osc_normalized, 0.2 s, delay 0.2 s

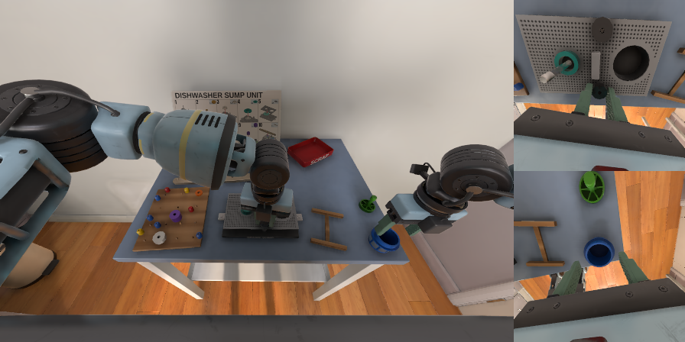R 368 -345 81, 0 0 -100, -1 -100 0, 68. L 402 -21 65, -1 1 -100, -20 -98 0, 26. Base. Head 0 46. Camera 178 0 489, 69 0 -72, 0 -100 0

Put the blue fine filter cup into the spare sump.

[0.000, 0.000, 0.000, 0.000, 0.000, 0.000, -0.24, -0.003, -0.002, 0.000, 0.004, 0.004, -0.642, 0.62, 0.000, 0.000, 0.000, 0.000, 0.000]
